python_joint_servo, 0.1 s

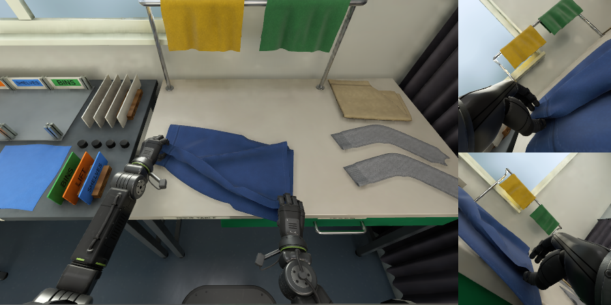R joints -35 13 -22 121 -87 -31 88, 371 -151 812, 70 -7 -71, 70 -7 71, 25, tips 13 21 104, 18 58 105, 3 58 105, -11 57 102, -24 59 92. L joints 2 21 -10 94 23 -14 -2, 581 224 813, 64 -12 -76, -75 15 -65, 25, tips 12 -21 105, 18 -58 105, 3 -58 105, -11 -56 103, -23 -62 92. Torso joints 730. Base. Head 0 53. Camera 125 1 1392, 60 0 -80, 0 -100 0
right.servo_j([-0.612, 0.232, -0.382, 2.114, -1.516, -0.538, 1.543])
right.gripper.move(0.025)
right.move_thumb(0.013, 0.021, 0.104)
right.move_index(0.018, 0.058, 0.105)
right.move_middle(0.003, 0.058, 0.105)
right.move_ring(-0.011, 0.057, 0.102)
right.move_little(-0.024, 0.059, 0.092)
left.servo_j([0.037, 0.368, -0.176, 1.634, 0.397, -0.250, -0.030])
left.gripper.move(0.025)
left.move_thumb(0.012, -0.021, 0.105)
left.move_index(0.018, -0.058, 0.105)
left.move_middle(0.003, -0.058, 0.105)
left.move_ring(-0.011, -0.056, 0.103)
left.move_little(-0.023, -0.062, 0.092)
torso.move(0.730)
base.move(0.000, 0.000, 0.000)
head.move(-0.001, 0.921)

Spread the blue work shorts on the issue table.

right.servo_j([-0.609, 0.233, -0.384, 2.178, -1.219, -0.572, 1.256])
right.gripper.move(0.027)
right.move_thumb(0.013, 0.020, 0.104)
right.move_index(0.017, 0.059, 0.105)
right.move_middle(0.003, 0.059, 0.105)
right.move_ring(-0.010, 0.060, 0.102)
right.move_little(-0.024, 0.060, 0.092)
left.servo_j([0.049, 0.366, -0.164, 1.667, 0.385, -0.383, -0.017])
left.gripper.move(0.027)
left.move_thumb(0.012, -0.019, 0.105)
left.move_index(0.018, -0.059, 0.105)
left.move_middle(0.003, -0.060, 0.105)
left.move_ring(-0.010, -0.059, 0.102)
